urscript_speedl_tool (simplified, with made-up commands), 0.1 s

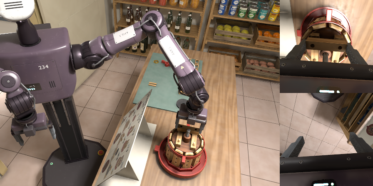R -388 759 517, 0 100 0, 96 0 27, 110. L 230 806 614, 0 100 0, 96 0 -26, 93. Base. Camera 1856, 1 70 72, 100 -2 0

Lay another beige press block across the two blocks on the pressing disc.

right: speedl(in_tool([0.003, 0.000, -0.001, 0.00, 0.00, 0.00]), a=5)
right: rq_move(0)
left: speedl(in_tool([0.000, -0.002, 0.019, 0.00, 0.00, 0.00]), a=5)
left: rq_move(62)
set_base([0.000, 0.000, 0.00])
